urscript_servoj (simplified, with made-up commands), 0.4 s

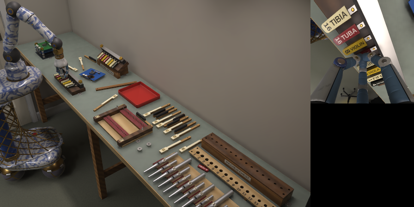R joints 39 12 -7 125 2 43 11, 308 -249 64, 0 0 -100, 53 -85 0, 0, tips 0 -5 146, 6 3 146, -4 4 147. Torso joints 509. Base. Camera -274 -2200 1153, 47 67 -57, 81 -58 -2
servoj([0.6800, 0.2152, -0.1171, 2.1875, 0.0355, 0.7430, 0.1972])
rq_move(255)
set_thumb([0.000, -0.005, 0.146])
set_index([0.006, 0.003, 0.146])
set_middle([-0.004, 0.004, 0.147])
set_torso([0.509])
set_base([0.000, 0.000, 0.0000])

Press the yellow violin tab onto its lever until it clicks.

servoj([0.6364, 0.1577, -0.1028, 2.2454, 0.0244, 0.7409, 0.2616])
rq_move(192)
set_thumb([0.000, 0.020, 0.129])
set_index([-0.023, -0.014, 0.120])
set_middle([0.026, -0.016, 0.118])
set_base([0.000, 0.000, -0.0002])
